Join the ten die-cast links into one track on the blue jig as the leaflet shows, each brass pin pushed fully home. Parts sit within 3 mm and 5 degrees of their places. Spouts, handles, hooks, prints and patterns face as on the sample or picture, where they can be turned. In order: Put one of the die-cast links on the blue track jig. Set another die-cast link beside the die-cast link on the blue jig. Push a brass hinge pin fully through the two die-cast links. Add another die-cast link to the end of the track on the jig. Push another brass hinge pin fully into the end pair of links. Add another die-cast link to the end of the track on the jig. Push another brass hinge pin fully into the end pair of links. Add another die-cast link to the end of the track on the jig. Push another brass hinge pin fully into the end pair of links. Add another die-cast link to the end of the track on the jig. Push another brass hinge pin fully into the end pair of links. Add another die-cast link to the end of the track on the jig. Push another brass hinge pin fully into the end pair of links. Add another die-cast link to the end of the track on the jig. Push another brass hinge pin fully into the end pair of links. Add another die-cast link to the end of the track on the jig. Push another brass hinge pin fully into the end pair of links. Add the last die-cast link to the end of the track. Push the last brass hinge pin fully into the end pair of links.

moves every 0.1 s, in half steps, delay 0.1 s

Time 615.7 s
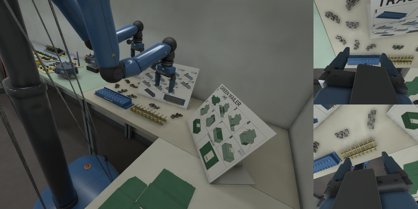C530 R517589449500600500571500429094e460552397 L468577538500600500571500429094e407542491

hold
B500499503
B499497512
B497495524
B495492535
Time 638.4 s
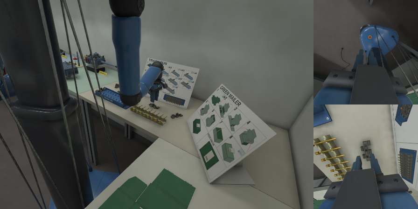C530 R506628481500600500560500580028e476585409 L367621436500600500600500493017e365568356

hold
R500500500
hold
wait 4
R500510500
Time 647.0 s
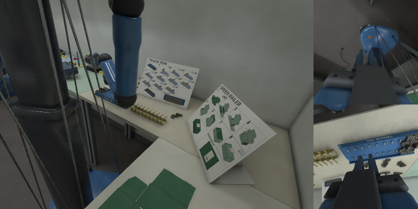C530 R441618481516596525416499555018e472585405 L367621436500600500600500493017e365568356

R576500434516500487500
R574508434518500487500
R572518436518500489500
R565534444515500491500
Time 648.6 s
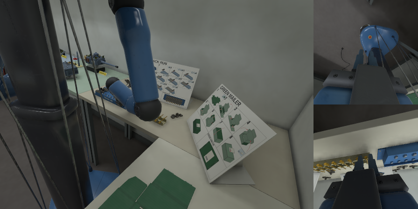C530 R468633458529585544417500555018e499575369 L367621436500600500600500493017e364568356

R500516500
R500510500
R500506500
hold
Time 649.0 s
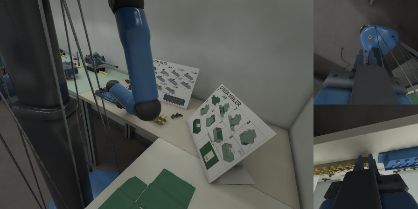C530 R468636458529585544417500555018e499575369 L367621436500600500600500493017e364568356

hold
R500500500500500500482
hold
hold
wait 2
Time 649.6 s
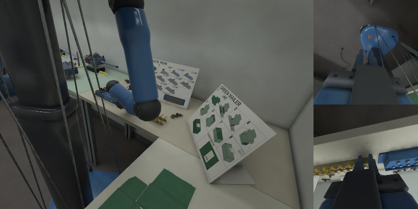C530 R468636458529585544417500555015e498575369 L367621436500600500600500493017e364568356

hold
hold
hold
R500486500
R500474500
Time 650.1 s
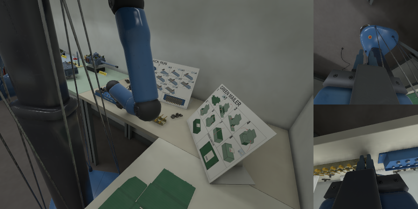C530 R468636458529585544417500555009e498575369 L367621436500600500600500493017e364568356

R500472498
R500470498
R500460500
R500452502
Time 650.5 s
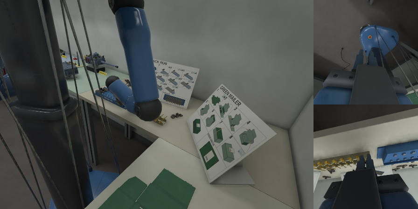C530 R468629458529585544417500555009e499575369 L367621436500600500600500493017e364568356

R500456502
R500466500
R500482500
hold
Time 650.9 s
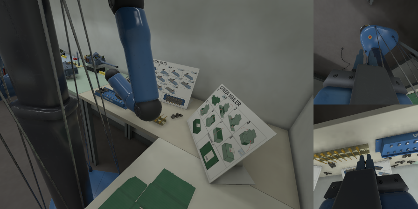C530 R468620458529585544417500555009e499575369 L367621436500600500600500493017e364568356

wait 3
B499500500
B493503500
B482508501
B471514501
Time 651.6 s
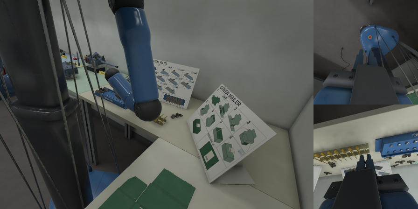C530 R467621457529585544417500555009e498575368 L366621435500600500600500493017e364568355

B462518502
B458520502
B460519502
B466517502
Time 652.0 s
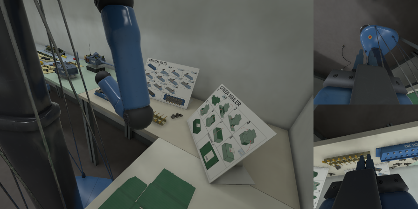C530 R458620442529585544416500555009e490575353 L358621419500600500600500494017e356568340

B476512501
B489505501
hold
hold
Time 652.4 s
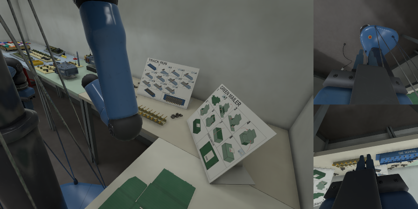C530 R451620430529585545416500555009e484575342 L351621407500600500600500494017e350568328

hold
hold
hold
hold
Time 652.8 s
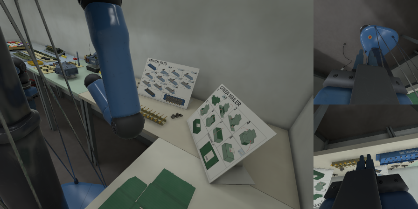C530 R453621433529585544416500555009e485575343 L352621409500600500600500494017e350568329

hold
hold
hold
R498500502
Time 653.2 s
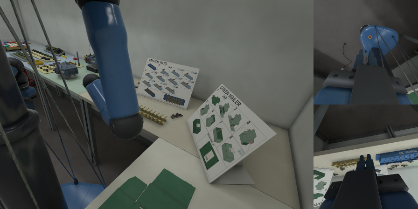C530 R452620432529585544416500555009e484575343 L351621408500600500600500494017e350568329

R485500509
R467502522
R444506540
R422506558
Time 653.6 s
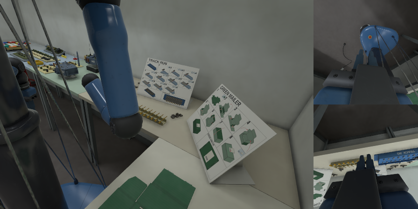C530 R449621434529585544416500555009e483577347 L351621408500600500600500494017e350568329

R412508565
R410508568
R412506565
R411506564
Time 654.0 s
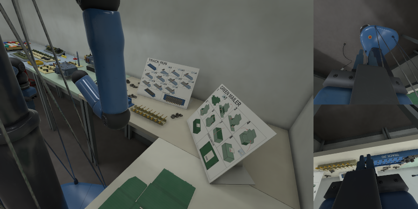C530 R430623448529585544416501555009e469584366 L351621409500600500600500494017e350568329

R409508564
R410508566
R410508566500500502500
R412508565
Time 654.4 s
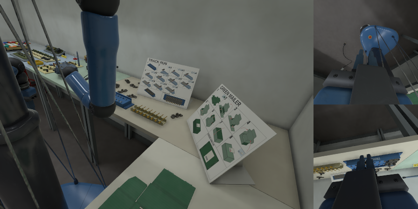C530 R410624462530585544416501555009e451585383 L351621408500600500600500494017e350568329

R419512564
R429516561
R455518546
R481520530
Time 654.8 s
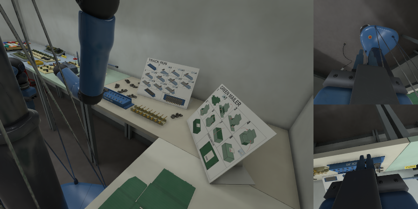C530 R392627477529585544417501555009e434579398 L351621409500600500600500494017e350568329

R496514513
hold
hold
hold
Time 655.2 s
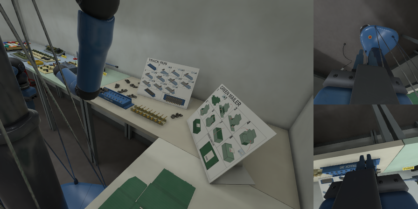C530 R389630481529585544416500555009e431577401 L351621409500600500600500494017e350568329

R500510500
R500518500
R502512502
R505504503
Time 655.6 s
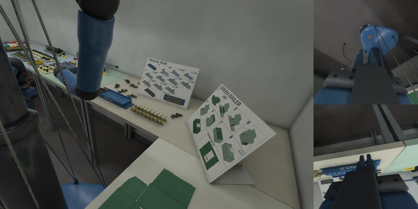C530 R390632481529585544416500555009e431577401 L351621408500600500600500494017e350568329

R507500507
R508500511
R508500513
R509500515
